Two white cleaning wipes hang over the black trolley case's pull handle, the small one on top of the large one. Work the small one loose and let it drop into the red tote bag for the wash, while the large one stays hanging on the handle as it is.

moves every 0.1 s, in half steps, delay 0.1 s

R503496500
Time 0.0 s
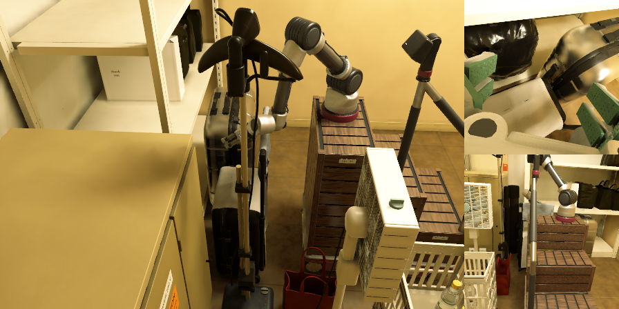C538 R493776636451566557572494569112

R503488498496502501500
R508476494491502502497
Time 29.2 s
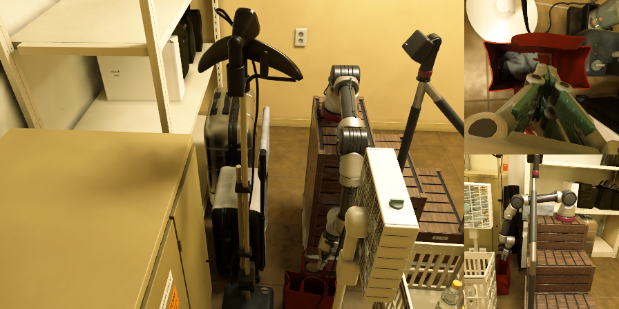C538 R588886538474592473408485537000

R495436504495502504500
R494432502495500504500
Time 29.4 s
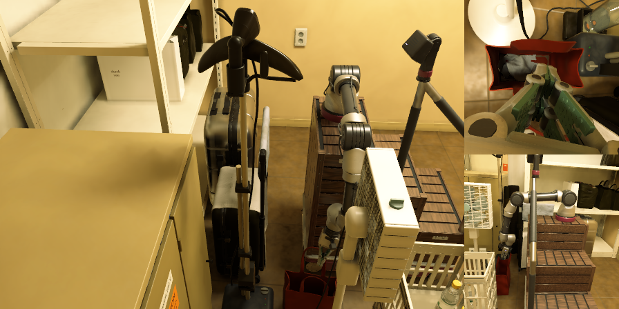C538 R587881538473592471409485538000

R490428503
R487424502497500502500
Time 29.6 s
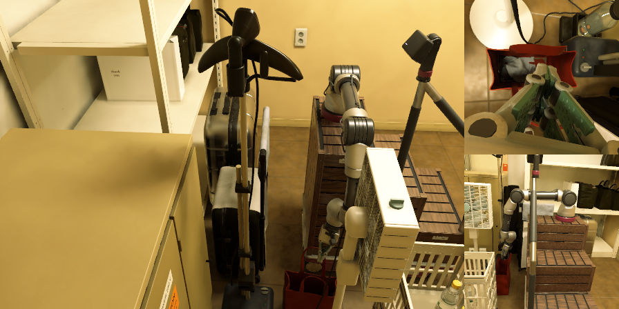C538 R587874538472591470409485538000

R484422505495502504500
R482422503
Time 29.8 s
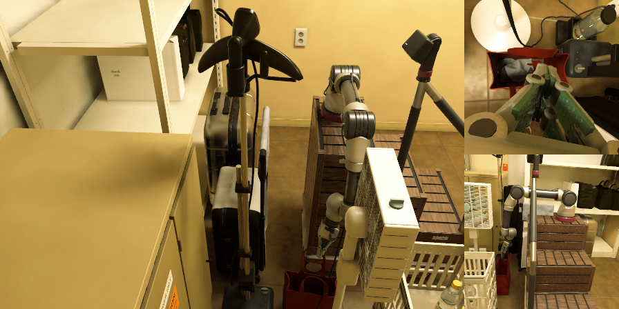C538 R585866539472591469409485538000

R481422501498500504500
R481424501
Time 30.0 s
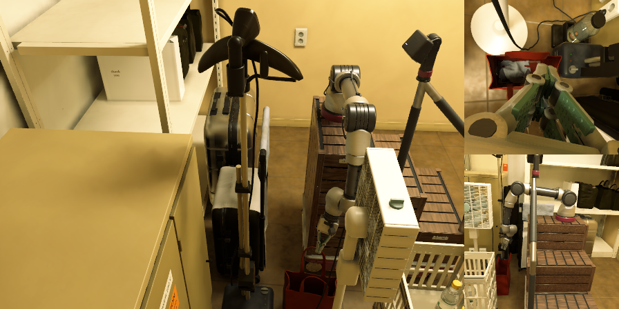C538 R583858539471590468409484539000

R482422503
R482418503500500500500
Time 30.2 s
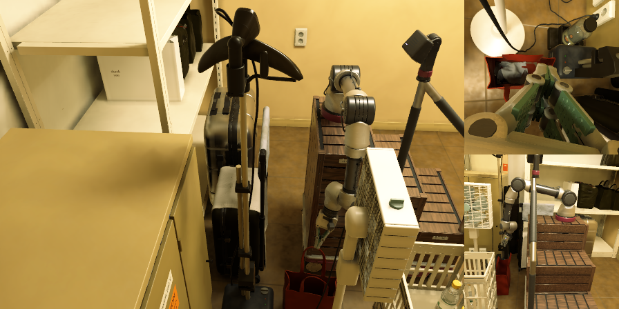C538 R581850539470590467409484538000

R480416503
R478416501
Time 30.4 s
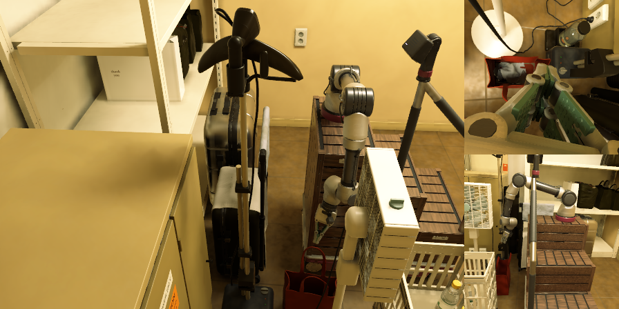C538 R578839539470590467409484538000

R481414501
R480414503
